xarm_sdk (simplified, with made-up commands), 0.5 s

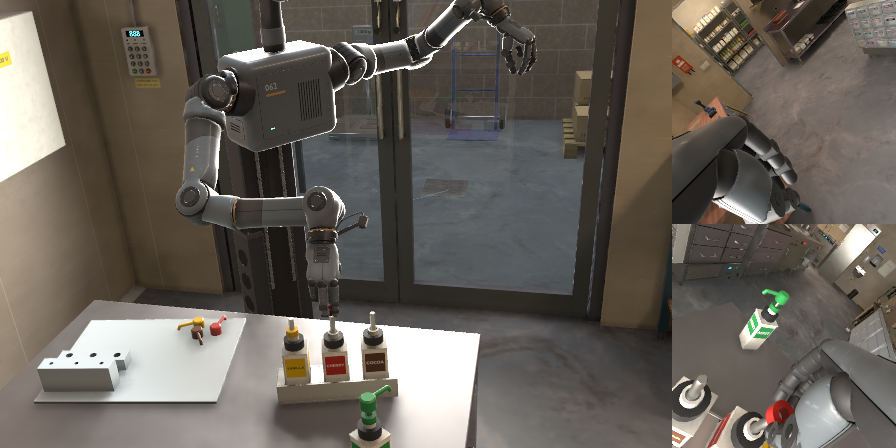R 635 -255 1101, -1 0 -100, 77 -63 0, 19, tips 17 27 123, 25 62 125, 6 63 125, -14 42 56. L 427 539 1430, 0 0 -100, -90 -44 0, 5, tips 17 -36 124, 24 -57 125, 6 -57 125, -13 -40 67. Base. Camera 1710 -928 1906, -76 49 -43, 57 82 -7
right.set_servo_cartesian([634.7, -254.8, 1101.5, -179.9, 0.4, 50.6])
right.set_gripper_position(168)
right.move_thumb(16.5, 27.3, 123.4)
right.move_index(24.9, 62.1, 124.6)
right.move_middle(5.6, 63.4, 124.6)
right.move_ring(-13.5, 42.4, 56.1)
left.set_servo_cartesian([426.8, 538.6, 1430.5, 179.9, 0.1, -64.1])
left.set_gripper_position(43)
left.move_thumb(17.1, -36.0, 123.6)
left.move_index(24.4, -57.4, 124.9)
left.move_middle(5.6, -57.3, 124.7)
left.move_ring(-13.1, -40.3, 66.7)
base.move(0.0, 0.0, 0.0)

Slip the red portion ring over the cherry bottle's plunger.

right.set_servo_cartesian([635.3, -254.3, 1075.2, -180.4, 1.2, 50.6])
right.set_gripper_position(36)
right.move_thumb(17.6, 39.0, 120.6)
right.move_index(23.9, 56.7, 122.9)
right.move_middle(5.6, 56.8, 121.8)
right.move_ring(-13.4, 42.4, 56.0)
left.set_servo_cartesian([426.6, 538.4, 1430.6, 179.9, 0.3, -64.1])
left.move_thumb(17.2, -36.0, 123.6)
left.move_index(24.4, -56.9, 124.8)
left.move_middle(5.6, -57.7, 124.9)
left.move_ring(-13.1, -40.6, 67.0)
